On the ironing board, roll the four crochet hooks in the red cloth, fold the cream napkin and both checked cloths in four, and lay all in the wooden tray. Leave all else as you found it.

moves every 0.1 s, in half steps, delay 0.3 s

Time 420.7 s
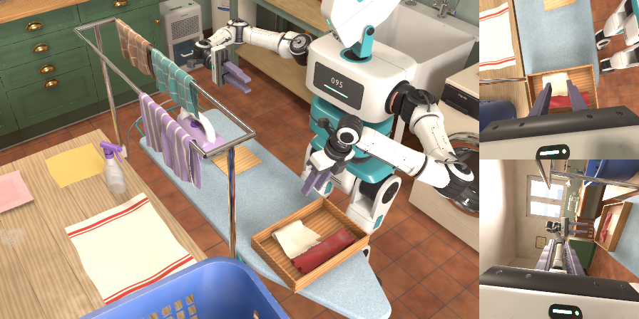C541 R505711581558500418500600500027e497725703 L550757511473595515581514558039e636721485

R494494504504508502505 L506518498500500494492
R490490505506516502500 L512534499499500488500
R485486507508522503511 L518546497499500484484
R481484509510526505500 L523556494499500482500
R479482509512530505506 L523560494499500480491
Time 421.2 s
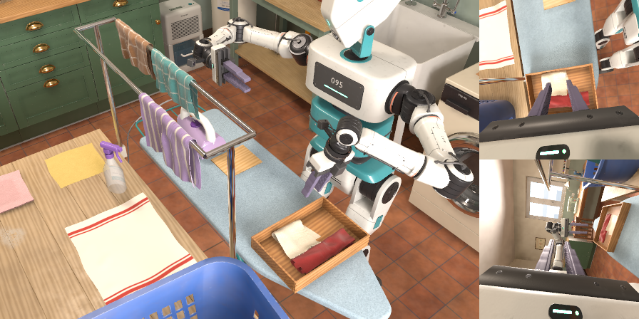C541 R504710581556501417500600502027e498724704 L551759511475596515581512558039e636722485

R475482508514532505500 L520558495500500478500
R475482510514532505506 L518554495500500478494
R475482510514530505500e529482522 L516548497500500478500
R475484510514530505506e525486518 L512542497499500480500
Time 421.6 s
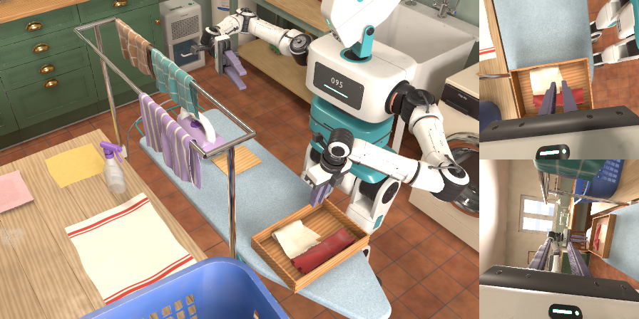C541 R501707583538509408498600509044e505717712 L556771510489598515582501558014e634725485

R475484508514532501500 L508536497499500486500
R475486506516530499506 L504534498499500492500
R475486506516530497500 L502530498500500494500
R472488506516530495506 L500528496501500492494
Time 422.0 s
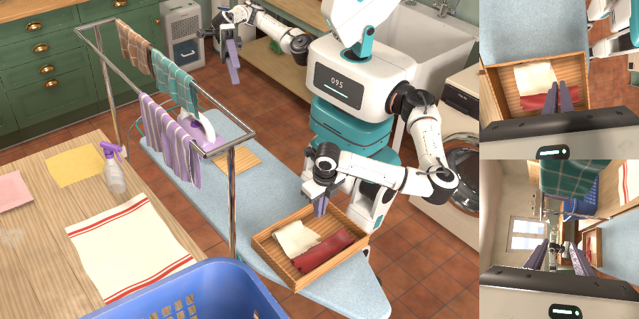C541 R495703585514521403497598521056e512712717 L559782509505599515581487558006e628728485

R470488506516532497500e491476489 L502526496499502492500
R466486506514532497506 L502526498498502494500
R470484506514532497500 L500522498498500494500
R472484504514530497506 L500520498500500494500
